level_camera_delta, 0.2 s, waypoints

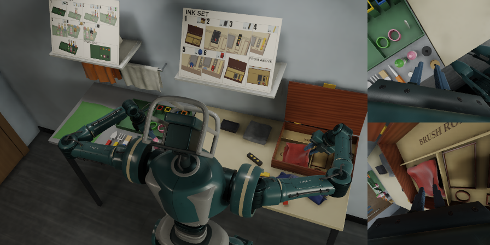R 372 1430 1009, -51 83 23, 73 56 -40, 20. L -354 1331 1115, 26 97 4, 37 -6 -93, 28. Base. Camera 1512, -11 75 65, 99 15 0

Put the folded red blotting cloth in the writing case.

R497488500499496493500 L500500500501500501500 B500500500
